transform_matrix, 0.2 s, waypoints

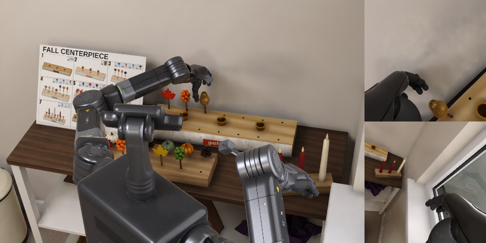R 188 -262 460, 0 0 -100, 100 0 0, 96, tips 15 -12 123, 21 106 124, 4 106 125, -13 107 122, -28 104 102. L 639 445 166, 18 7 -98, -93 -32 -19, 68, tips 15 -6 125, 24 -88 126, 6 -88 125, -10 -41 66, -21 -39 60. Base. Camera -560 -802 1446, 51 58 -63, 72 -69 -6
right matrix: 0.000 1.000 0.000 0.188 1.000 0.000 0.002 -0.262 0.002 0.000 -1.000 0.460; gripper: 0.096; thumb: 0.015 -0.012 0.123; index: 0.021 0.106 0.124; middle: 0.004 0.106 0.125; ring: -0.013 0.107 0.122; little: -0.028 0.104 0.102
left matrix: 0.324 -0.928 0.182 0.639 -0.946 -0.317 0.065 0.445 -0.003 -0.193 -0.981 0.166; gripper: 0.068; thumb: 0.015 -0.006 0.125; index: 0.024 -0.088 0.126; middle: 0.006 -0.088 0.125; ring: -0.010 -0.041 0.066; little: -0.021 -0.039 0.060
base: 0.000 0.000 0.000

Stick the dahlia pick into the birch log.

left matrix: 0.354 -0.921 0.162 0.584 -0.935 -0.348 0.065 0.460 -0.003 -0.174 -0.985 0.173; thumb: 0.015 -0.005 0.125; ring: -0.010 -0.041 0.065
